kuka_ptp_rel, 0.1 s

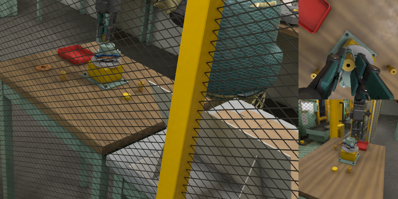R joints 135 44 62 110 -59 -86 -140, 656 -183 177, 0 0 -100, -28 96 0, 21. Torso joints 432. Camera 1785 897 726, -71 -53 -46, -64 76 12

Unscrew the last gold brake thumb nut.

PTP_REL {A1 0.74, A2 -0.30, A3 -1.00, A4 -0.01, A5 0.44, A6 0.54, A7 5.02}
GRIP(0.0)
